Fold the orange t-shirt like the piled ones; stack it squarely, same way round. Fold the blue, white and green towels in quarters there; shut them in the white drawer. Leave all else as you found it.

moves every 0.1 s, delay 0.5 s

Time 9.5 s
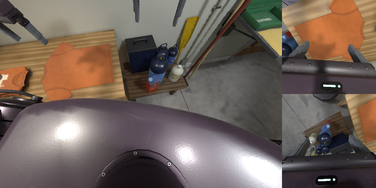C569 R512551333500600500401500517110e553476256 L391569333500600500401500517110e396491257 E510569

R501480498e499481503 L501479498e500480503
R501479499e498481502 L501478499e500480503
R501479499e498481502 L501479499e500480503
R501479498e499481502 L501479498e500480503
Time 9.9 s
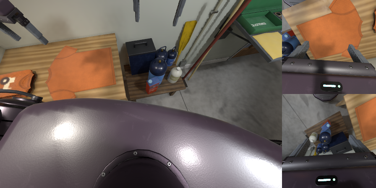C569 R512551333500600500401500517110e553476256 L391569333500600500401500517110e395491257 E510569

R501480498e499481503 L501480498e500480503
R501484498e499481504 L501484499e499482503
R502489498e499485504 L501488498e498486503
R501493499e499491503 L501492498e499492503
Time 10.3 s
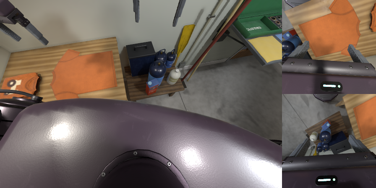C569 R512551333500600500401500517110e553476256 L391569333500600500401500517110e395491257 E510569

hold
hold
hold
hold
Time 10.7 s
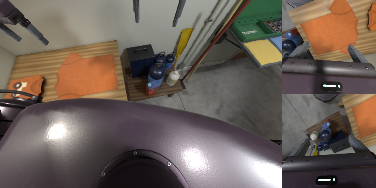C569 R512552333500600500401500517110e553476256 L391570333500600500401500517110e395491257 E510569

hold
R501499498
R499501498500501501500
R497503497500503502500
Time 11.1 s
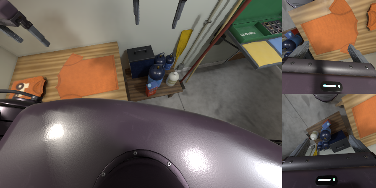C569 R512553333500600500401500517110e553476257 L391571333500600500401500517110e395492257 E510569

R495504497500504502500
R492505497499505503500
R489506497499506504500
R488507496499507504500
R486508495498508505500
R483508494497510506500
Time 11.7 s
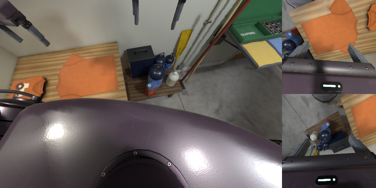C569 R511554333499600499402499519110e554476257 L391571333500600500401500517110e395492257 E510569

R481508494497512507500
R480508493497513508500e511508514
R479507492496514509500
R477505491495515509500
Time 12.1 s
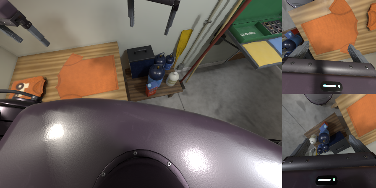C569 R506557332494600498404495528110e556477261 L391571333500600500401500517110e395492257 E510569

R476503491494517510500
R475502491492519511500
R475499491491520511500
R475495491490521511500
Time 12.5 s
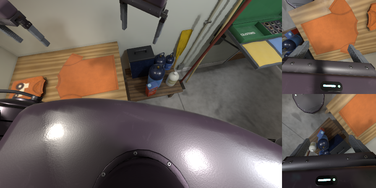C569 R497561330483598496412487545110e561480267 L391571333500600500401500517110e395492257 E510569

R475492491488523512500
R477488493486524513500
R479485495485525514500
R482482497483526514500
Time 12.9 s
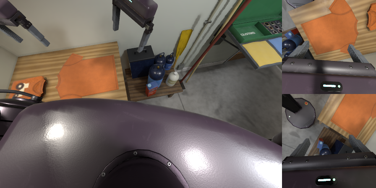C569 R484563326465593492432481571110e570488276 L391571333500600500401500517110e395492257 E510569

R485478499481527514500
R488475503478527515500
R493473506476527516500
R498471510475528517500
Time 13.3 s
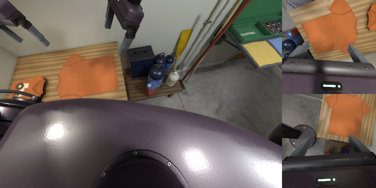C569 R474560324448585491460486591110e576495282 L391571333500600500401500517110e395492257 E510569

R503469514473529517500e521534507
R509469517470528518500e521536505
R514469521470528520500e519538503
R508470523480524522500e514542505
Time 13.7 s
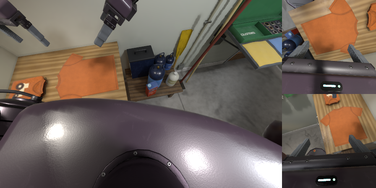C569 R467551324428569494502511599110e585506288 L391571333500600500401500517110e395492257 E510569

R493472520500516523500e502543510
R484472515515513522500e493543512
R487470513518514520500e491542510 Le501500503
R498469514517517518500e491543507
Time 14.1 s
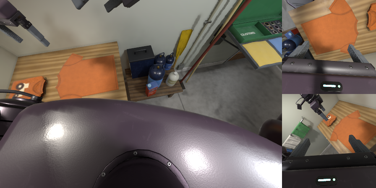C569 R468538331412547505533555577110e595521290 L391571333500600500401500517110e395492257 E510569

R511470515514521518500e491544504
R524474518509524517500e490544501
R534479520505525515500e488544499
R542488521501526512500e487543496
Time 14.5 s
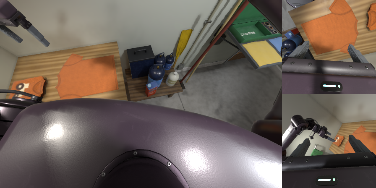C569 R466525340405516527530572563110e597539293 L391571333500600500401500517110e394492257 E510569

R549498522496527511500e486543493
R553507522492528509500e484541492
R555518522487527507500e480538491
R555529521483525505500e477536490
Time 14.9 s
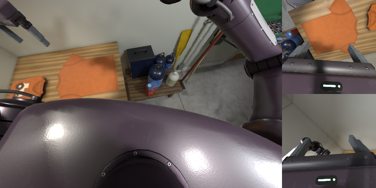C569 R470513349418484556532567567110e594558295 L391571333500600500401500517110e395492257 E510569

R553542517479523503500e476534488
R549553510475520503500e477531487
R543561503471516502500e478527486
R536566495469511501500e479524485
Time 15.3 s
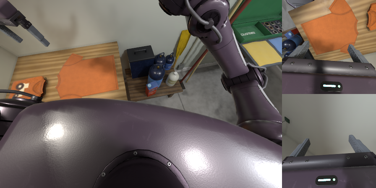C569 R491511359451477584545576547110e588576292 L391571333500600500401500517110e395492257 E510569

R531570488468508503500e479523482
R527575485468506506500e481523480
R527576487470507509500
R529575490473510510500
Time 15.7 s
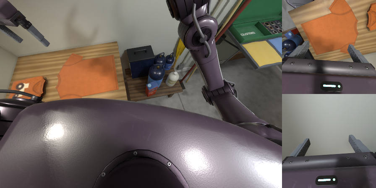C569 R515530368484506599549587503110e578593286 L391571333500600500401500517110e395492257 E510569

R532574490475513509500
R534573486475514508500e492514476
R534570480475514506500e490513477
R531566475477514505500e492511478
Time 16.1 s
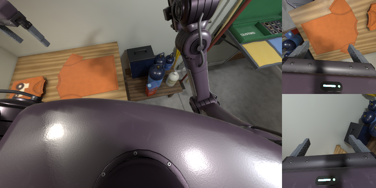C569 R530562364495551586541579455110e569605277 L391571333500600500401500517110e395492257 E510569

R528560472479513504500e495509480
R525554470480511503500e495507482
R521547469482510503500e495506484
R518540470484509502500e496505486
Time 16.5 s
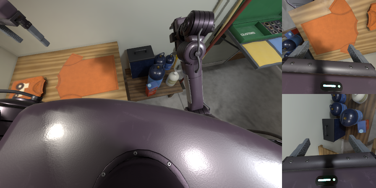C569 R543595359498580559520559421110e564613265 L391571333500600500401500517110e395492257 E510569

R515534473486507501500e497504488
R512528476489506501500e498503490
R510522479491505501500e498502492
R508516483493504501500
